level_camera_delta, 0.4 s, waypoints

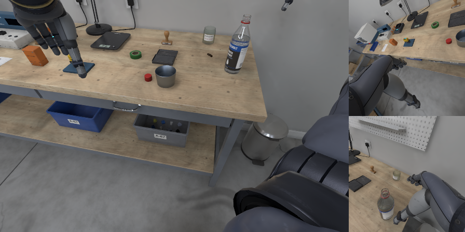R 364 165 704, -48 87 12, -2 -14 99, 96, tips 15 -12 123, 21 106 124, 4 106 125, -13 107 122, -28 104 102. L -214 190 340, 0 100 0, 55 0 -84, 96, tips 15 12 123, 21 -106 124, 4 -106 125, -13 -107 122, -28 -104 102. Camera 467, 0 74 67, 100 0 0

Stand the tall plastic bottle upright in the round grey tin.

R508568503504517552500i500500500 L501499500
